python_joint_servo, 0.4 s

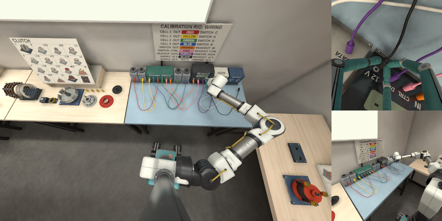R joints 112 52 -118 103 67 -54 -39, 764 -295 47, 54 0 -84, -16 98 -10, 6, tips 0 -17 198, 2 4 198, -5 3 198. Torso joints 276. Base. Camera 120 -1 915, 36 5 -93, 13 -99 -1
arm.servo_j([1.961, 0.912, -2.064, 1.803, 1.168, -0.942, -0.689])
arm.gripper.move(0.006)
arm.move_thumb(0.000, -0.017, 0.198)
arm.move_index(0.002, 0.004, 0.198)
arm.move_middle(-0.005, 0.003, 0.198)
torso.move(0.276)
base.move(0.000, 0.000, 0.000)

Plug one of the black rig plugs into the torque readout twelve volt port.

arm.servo_j([1.949, 0.890, -2.061, 1.786, 1.131, -0.952, -0.629])
arm.gripper.move(0.028)
arm.move_thumb(0.000, 0.005, 0.190)
arm.move_index(-0.024, -0.014, 0.182)
arm.move_middle(0.025, -0.015, 0.182)
